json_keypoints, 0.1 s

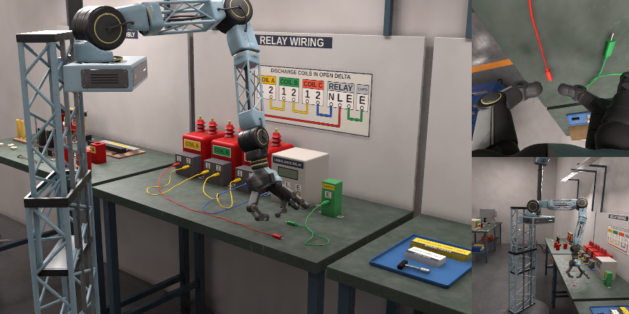R 610 14 65, 23 -27 -94, 86 51 6, 26, tips 0 -26 158, 30 125 157, 0 24 160, -30 125 157. Base. Camera 459 -1898 763, 1 97 -24, 100 -1 0
{"arm": {"points": [582.2, 46.1, 177.3, 589.6, 1.9, 63.6, 629.7, 25.4, 66.6], "thumb": [0.0, -26.1, 157.6], "index": [30.3, 124.8, 156.7], "middle": [0.0, 23.6, 159.9], "ring": [-30.3, 124.7, 157.0]}, "base": [0.0, 0.0, 0.000]}

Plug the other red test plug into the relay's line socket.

{"arm": {"points": [588.6, 35.9, 153.4, 595.8, -8.3, 39.7, 635.9, 14.8, 42.7], "thumb": [0.0, -26.0, 157.6], "index": [30.3, 124.6, 157.2], "middle": [0.0, 24.1, 159.7]}}
